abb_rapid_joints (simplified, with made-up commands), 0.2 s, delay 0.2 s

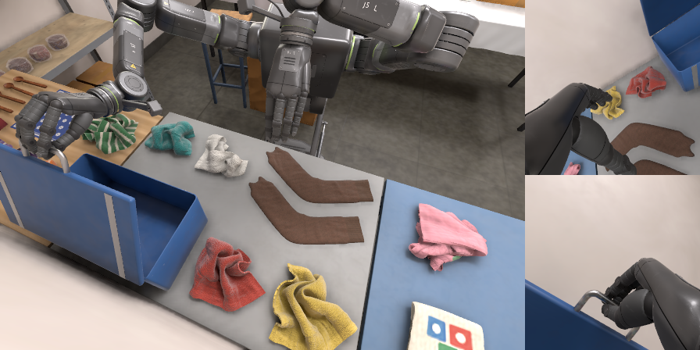R joints -35 130 39 91 -17 -46 132, 718 -376 1181, 95 -14 -29, 29 -3 96, 0, tips 15 37 124, 22 49 125, 4 50 124, -12 51 121, -27 50 109. L joints 135 16 -83 88 89 -96 72, 494 -3 1141, 0 0 -100, -100 0 0, 96, tips 15 12 123, 21 -106 124, 4 -106 125, -13 -107 122, -28 -104 102. Torso joints 181. Base. Camera 886 63 1514, -53 -14 -84, -25 97 0
T_ROB_R: MoveAbsJ [-34.9,129.5,38.5,91.2,-17.2,-45.9,131.6], v10, fine, tool0;
T_ROB_R: g_MoveTo 0.0;
T_ROB_R: Set_thumb [15.4,36.8,124.4];
T_ROB_R: Set_index [22.4,49.2,125.1];
T_ROB_R: Set_middle [4.4,50.2,123.6];
T_ROB_R: Set_ring [-12.4,51.5,121.1];
T_ROB_R: Set_little [-26.7,49.6,108.9];
T_ROB_L: MoveAbsJ [135.4,15.8,-83.2,87.7,88.7,-96.5,71.8], v10, fine, tool0;
T_ROB_L: g_MoveTo 96.0;
T_ROB_L: Set_thumb [15.1,12.0,123.1];
T_ROB_L: Set_index [21.1,-105.7,124.2];
T_ROB_L: Set_middle [4.0,-106.2,125.3];
T_ROB_L: Set_ring [-12.5,-106.9,121.5];
T_ROB_L: Set_little [-28.1,-104.4,102.2];
Set_torso [181.4];
Set_base [0.0,0.0,0.0];

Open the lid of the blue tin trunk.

T_ROB_R: MoveAbsJ [-41.1,134.0,42.3,80.1,-21.9,-43.8,137.6], v300, fine, tool0;
T_ROB_R: Set_thumb [17.3,58.5,115.8];
T_ROB_R: Set_index [20.2,39.1,120.7];
T_ROB_R: Set_middle [4.4,49.1,123.1];
T_ROB_R: Set_ring [-11.5,49.1,120.2];
T_ROB_R: Set_little [-25.8,47.0,107.9];
T_ROB_L: MoveAbsJ [135.4,15.9,-83.2,87.8,88.7,-96.5,71.8], v10, fine, tool0;
Set_base [0.2,0.0,0.0];
